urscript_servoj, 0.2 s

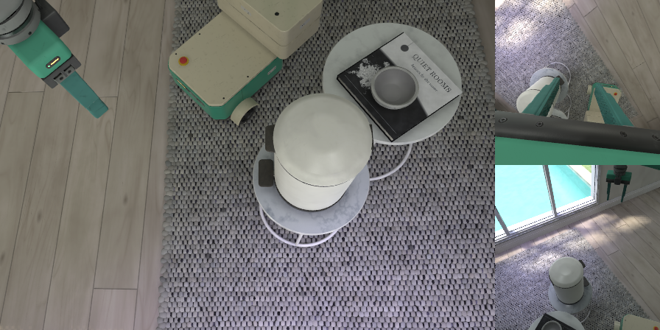R joints -4 107 -77 89 -73 102 -84, 463 445 1210, 0 1 -100, 1 -100 -1, 73. Camera 455 859 1740, -16 -26 -95, -72 69 -7
servoj([-0.0662, 1.8712, -1.3482, 1.5583, -1.2705, 1.7798, -1.4658])
rq_move(109)

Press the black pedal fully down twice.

servoj([-0.0518, 1.8405, -1.3556, 1.6292, -1.3116, 1.7334, -1.4847])
rq_move(188)
